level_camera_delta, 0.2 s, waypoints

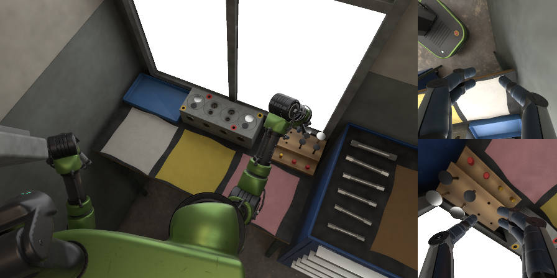R 237 1094 551, -1 100 1, -95 -1 -32, 35, tips 0 -26 146, 12 25 147, -12 26 147. L -560 1084 463, 0 100 0, -69 0 72, 40, tips 0 29 146, 12 -28 147, -12 -28 147. Base. Camera 1247, -6 90 44, 100 7 0

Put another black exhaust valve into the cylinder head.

R537505484500500499501t500500500i500499500m500500500 L500500500500500500499t500500500i500500500m500500500 B500500500
